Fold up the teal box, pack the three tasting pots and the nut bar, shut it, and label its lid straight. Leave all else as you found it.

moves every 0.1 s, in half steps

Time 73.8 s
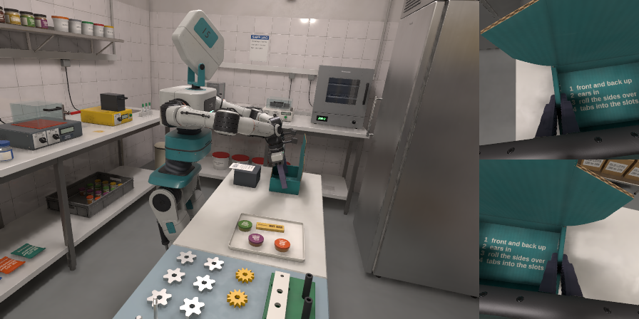C519 R558636550531595493481499402008e490556500 L568638601532595494482500402009e529581678

R501570496
R508508498500500502500 L508506498500500502500
hold
hold
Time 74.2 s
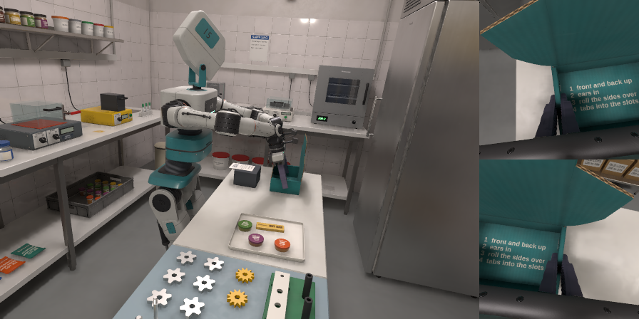C519 R559636550531595494481499402008e489556499 L569638601532595494482500402009e529581678

hold
hold
R500518498
R499526496
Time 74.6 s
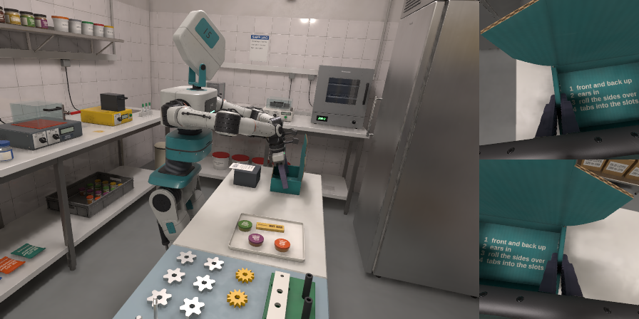C519 R559636550531595494482500402008e489556499 L569638601532595494482500402009e529581678

R498534492
R498540490
R497546488
R497548486
R496552484
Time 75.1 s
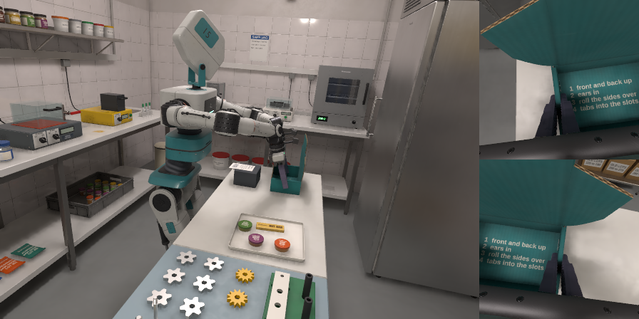C519 R559636550531595494482500402008e489557499 L569638601532595494482500402009e529581678

R496554484
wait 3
R498540490
R500528498500500502510
R498526499500500502507
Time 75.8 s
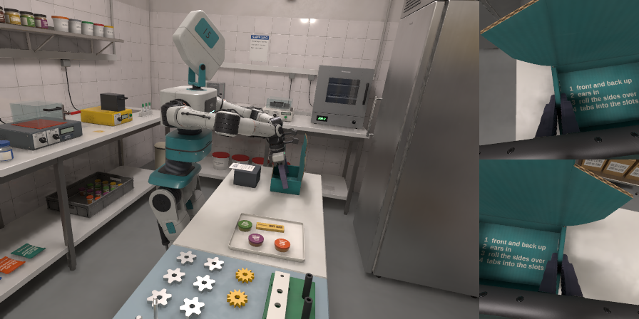C519 R559636550531595494482500402008e489557499 L568638601532595494482500402009e529581678

R498524499
hold
hold
R502498501
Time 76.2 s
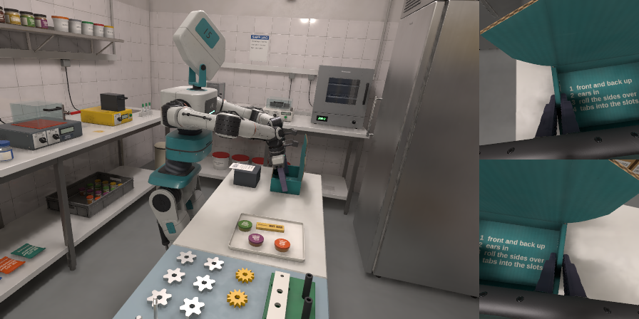C519 R559640549530595494482500402015e489558499 L569638601532595494482500402009e529581678

hold
hold
R500500500500500500485
hold
hold
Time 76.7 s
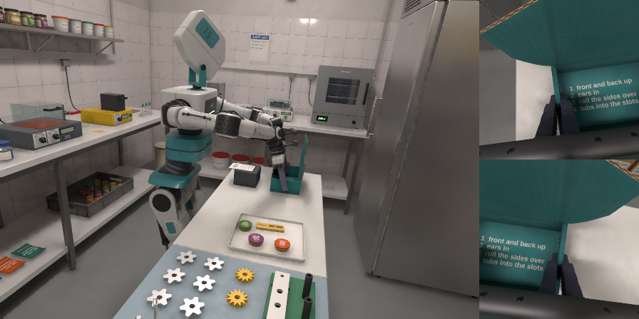C519 R559639550530595494482500402008e489558499 L569638601532595494482500402009e529581678

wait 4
R501518498
R501536498
R499544496
R499554496
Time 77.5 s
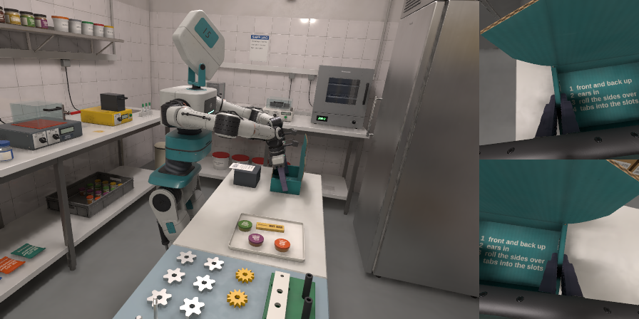C519 R559640550531595495482500402009e490558499 L568638601532595494482500402009e529581678

R499558496
R499562496
hold
R497562497
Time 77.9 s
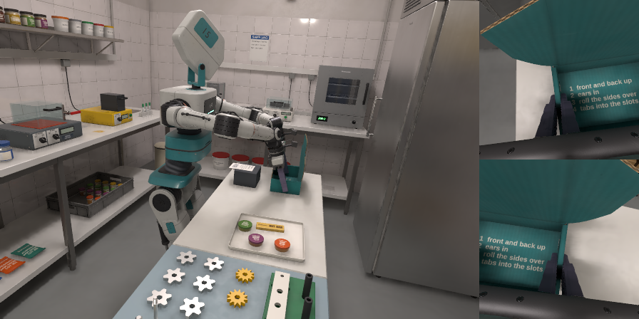C519 R559640550532594494482500402009e490559499 L568638601532595494482500402009e529581678

R497560497501500506500
hold
hold
R498536499 L500508498
R496518501e503496505 L498510500e499502502
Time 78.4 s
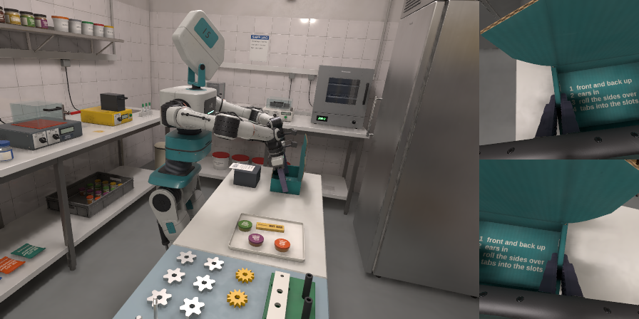C519 R560641550533594494483500402009e489559499 L568638601532595494482500402009e529581678

R491512506 L493510506
R486512512 L486510512
R481512517 L481510517
R481512517 L483510516
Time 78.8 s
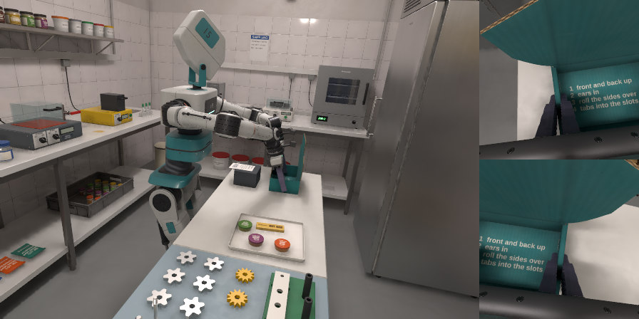C519 R558641551533594494483500401009e490558499 L567638603532595494483500402009e528581680

R488510509
R493510504501502506515 L495508503500502502515
hold
hold
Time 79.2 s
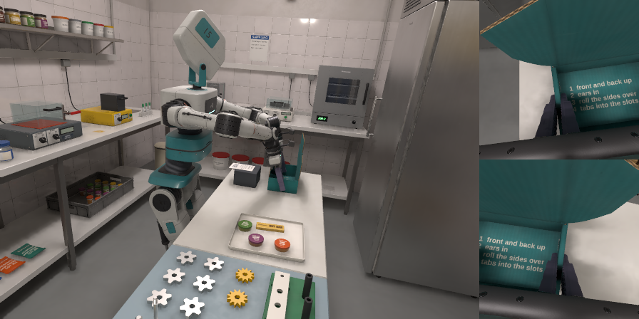C519 R557641552532594494482500402009e490558500 L565638604532595494482500402012e528581681

hold
hold
hold
hold
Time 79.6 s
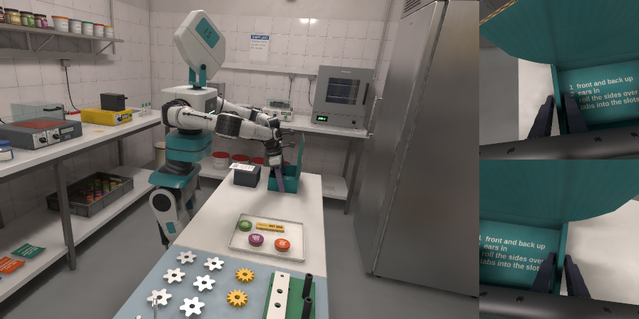C519 R556642553530595495482500402024e490558500 L565639604531595494482500402024e528581682

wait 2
R500500500
R498498500 L498500500
L498498500
L498498500
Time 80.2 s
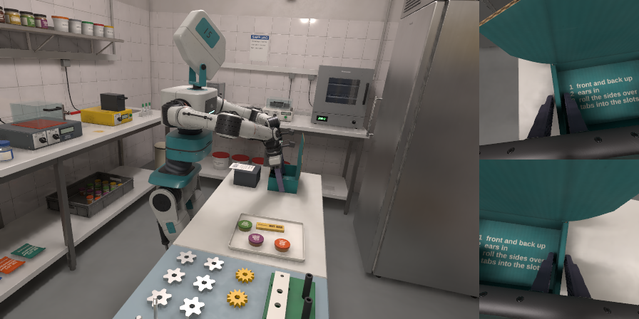C519 R556642553530595495482500402024e490558500 L565639604531595494482500402024e528581682

hold
hold
R500446500 L500450502500500500503
R499394494 L503402505500508500500
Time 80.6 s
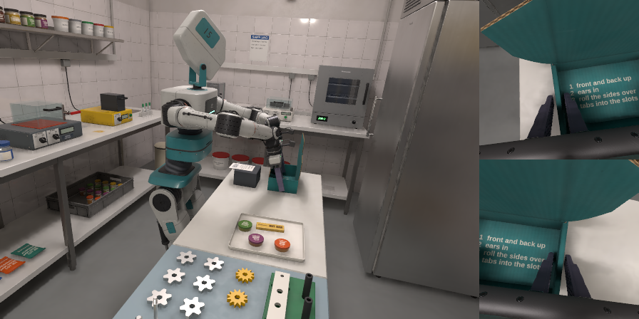C519 R556637553530595495482500402024e489556499 L565635605531595494482500402024e528579682

R495394464497506495500 L503402514505532503500
R493428428494514491540 L506430523510558506500
R489466396495516489540e440484447 L512446532510570508500
R486494376495516487540e425498438 L514452542510572508500
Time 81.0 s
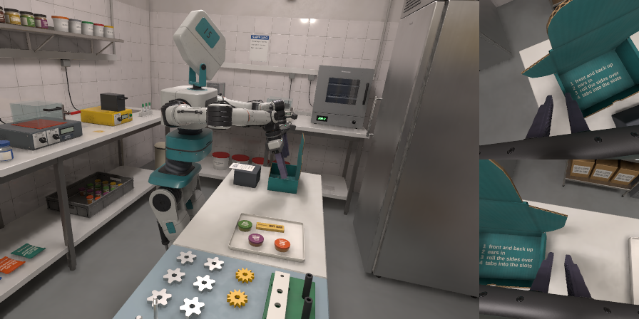C519 R555621542534593490476499403024e480549491 L566618608526596489453503412027e529570687

R485508368495518487532 L514458548510572508500
R485508368493518487500 L515462552510572508500
R483508368493518487500 L517464553510574506500
R483506368493516487500 L517464555510574506500
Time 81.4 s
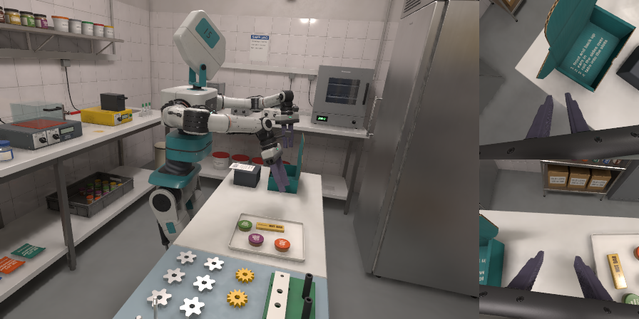C519 R550622510542588480461498408066e461553479 L570608620512598485411504455027e528564693

R483506368493516487500e420516468 L516462556510572508500
R485508368493518487500e428514476 L516464556510570508500
R485506368493518487500e429516480 L514470548510562506500e499462496
R483506368495518487500e437518486 L511476538507550504500e498456499
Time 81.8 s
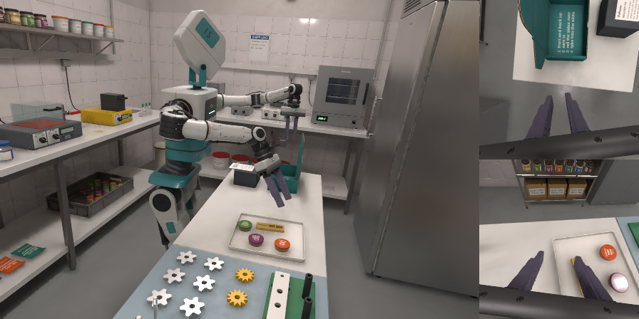C519 R546623481547583470450497413066e445556474 L574600632499599489400500505027e527558693

R483506368495518487500 L505484521504528501500e500472498
R483508368493516487500 L502496508e501490498
R485510376493516489500
R486514390493514489500
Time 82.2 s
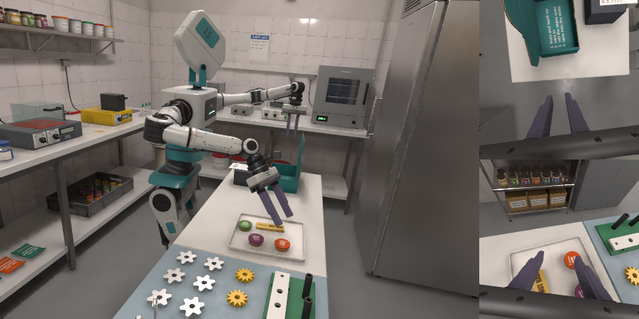C519 R542625452550577461439499421066e434560472 L575598635498600491402499517027e527554693

R491524430496510493500
R494532468
R498522492
hold
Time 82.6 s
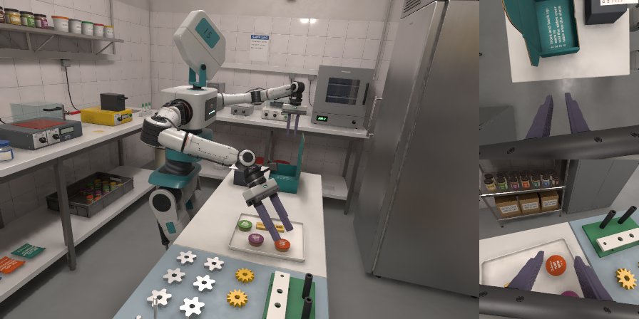C519 R540630442551575457436500423066e433561472 L575598635498600491401499517027e527554693

R500500502
hold
hold
hold
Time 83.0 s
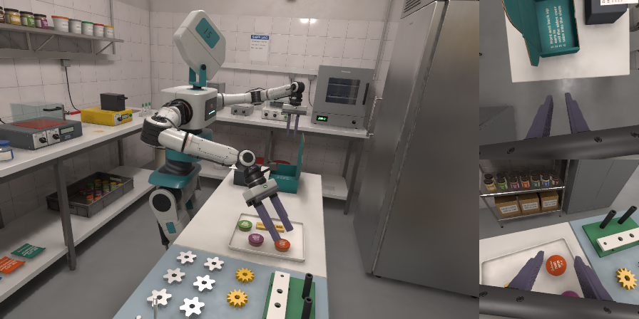C519 R540630443551575457436500423066e433561472 L575599635498600491401499517027e527554693

R499522502
R499544504
R499548504
R499538502500500498483
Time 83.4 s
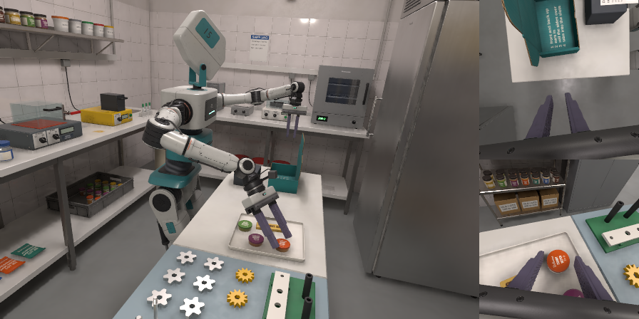C519 R540639443551575457436500423066e435562472 L575599635498600491401499517027e527554693

R498524500
R500510500500500500500
hold
hold
R500502500
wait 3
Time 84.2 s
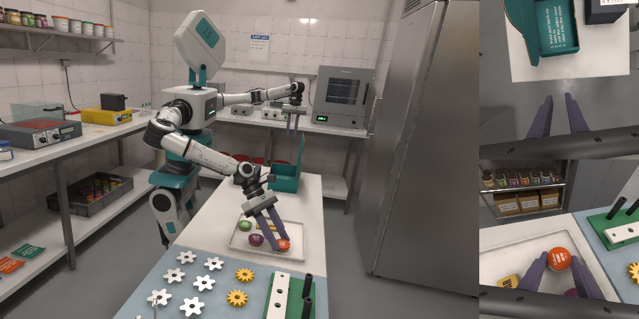C519 R540641443551574457436500423050e435563472 L575598635498600491401499517027e527554693

R498460527500498500500
R497424556500494500500
R495432590500490500500
R492466613500486500500
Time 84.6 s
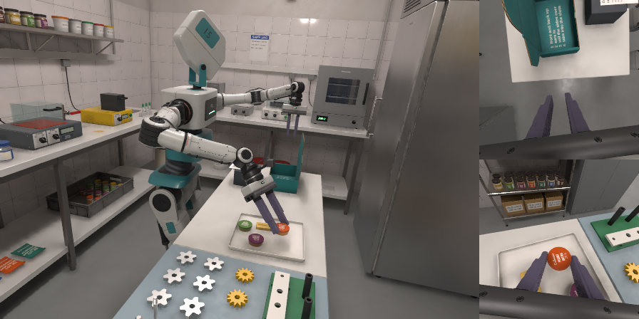C519 R539630455553574459439500421050e431562472 L574598635498600491401499517027e527554693

R493484623500486500500e504492501 Le498500500
R492490628500486500500e518490500
R496486629500486500500
R500490628500484502500
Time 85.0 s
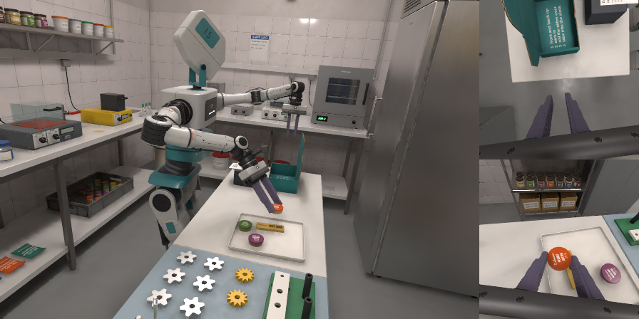C519 R538626483557574465448500415050e435560472 L575598635498600491401499517027e527554693

R508490626500484502500
R514490626502486500500e580486516
R522488626502486500500e594482525
R530488622500486500500e603482533 L500500500
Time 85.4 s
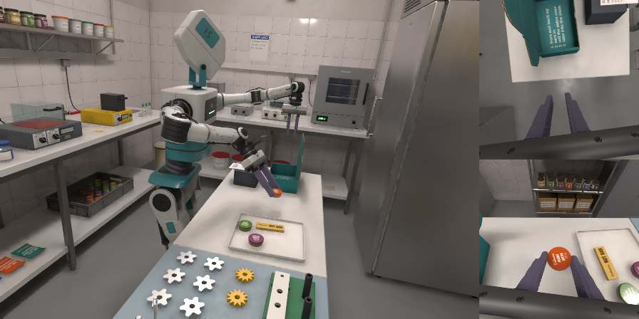C519 R542624510561574471458500409050e451558475 L575598635498600491401499517027e527554693

R537488621500486500500
R543488619502484500500
R549490618502484501500e597490561
R552490615500486502500e595488572
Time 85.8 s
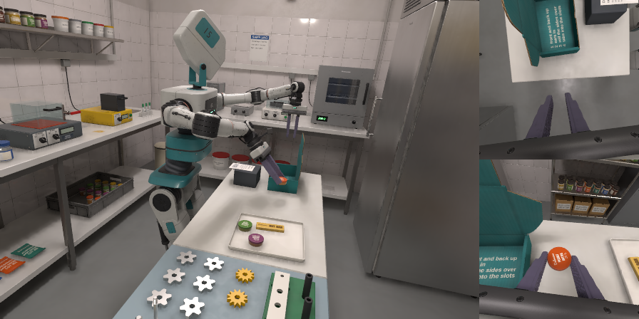C519 R551622536563575478468500405050e474555486 L575598635498600491401499517027e527553693

R556486614500486500500e586492576
R556494612501484498500e571496573
R550518603501484498500
R541550587500486500500
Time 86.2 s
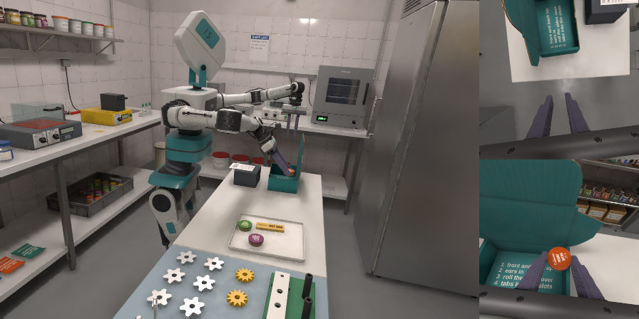C519 R563622560565575485478500402050e492555502 L575599635498600491401499517027e527554693

R527586551
R509606519e516558523 Le502500500
R500576500501498498500
R499534496501498498508
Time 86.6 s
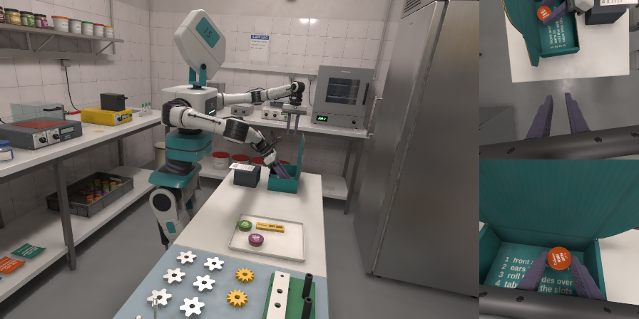C519 R567639567565575487481500402050e497565510 L575598635498600491402499517027e527554693

hold
R500502498
hold
hold
hold
